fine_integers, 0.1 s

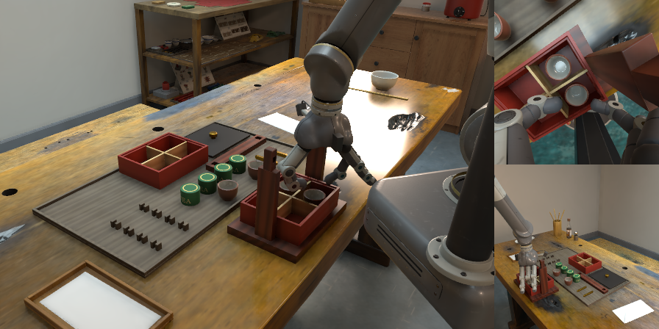R 343 163 86, 9 -3 -100, 5 -100 4, 45, tips 0 -35 158, 30 125 157, 0 33 161, -30 118 163. Base. Camera -400 562 567, 84 -27 -47, -29 -96 4
34283,16300,8552,31025,866,1327,4479,0,-3506,15831,3034,12464,15675,0,3304,16063,-3034,11794,16284,0,0,0

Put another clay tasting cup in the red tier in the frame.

34182,16539,8844,31039,727,1256,4534,0,-3582,15844,3034,12413,15714,0,3259,16051,-3034,12145,15942,-4,0,2
